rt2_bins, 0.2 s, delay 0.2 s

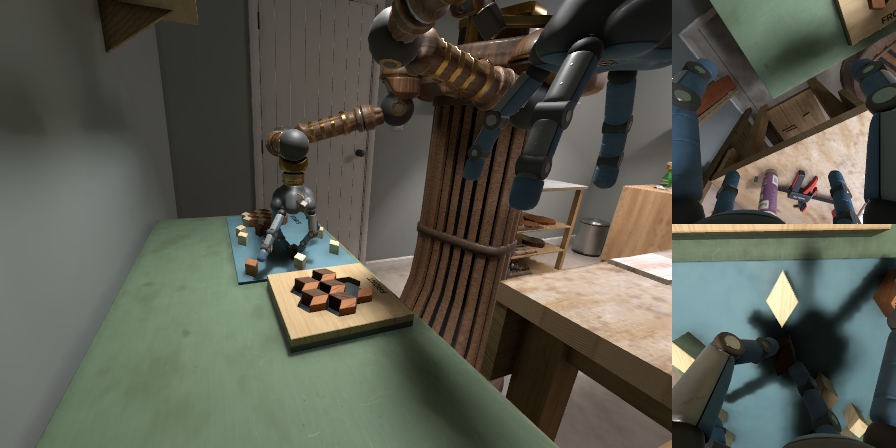R 613 -100 46, 0 0 -100, 49 -87 0, 26, tips 0 -23 179, 146 0 157, 0 23 179, -144 0 159. L 633 528 335, 0 0 -100, 0 -100 0, 195, tips 0 110 179, 110 0 179, 0 -110 179, -110 0 179. Base. Camera 1018 635 377, -58 -76 -30, -80 59 4

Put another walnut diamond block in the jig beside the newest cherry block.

0 128 128 140 128 128 128 241 128 129 127 127 128 129 128 128 128 129 128 129 128 128 128 128 128 128 0 128 128 128 128 128 128 128 128 128 128 128 128 128 128 128
